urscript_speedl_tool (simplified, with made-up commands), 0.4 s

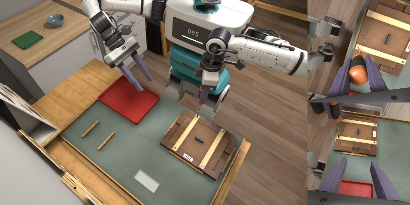R -49 567 509, 54 74 -40, -59 0 -80, 54. L 176 614 473, 0 100 0, -16 0 -99, 29. Base. Camera 798, -2 81 59, 100 2 0

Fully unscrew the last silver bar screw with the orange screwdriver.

right: speedl(in_tool([0.000, 0.000, 0.000, 0.00, 0.00, 0.00]), a=5)
right: rq_move(147)
left: speedl(in_tool([0.001, 0.008, 0.000, 0.00, 0.00, -2.23]), a=5)
left: rq_move(255)
set_base([0.000, 0.000, 0.000])
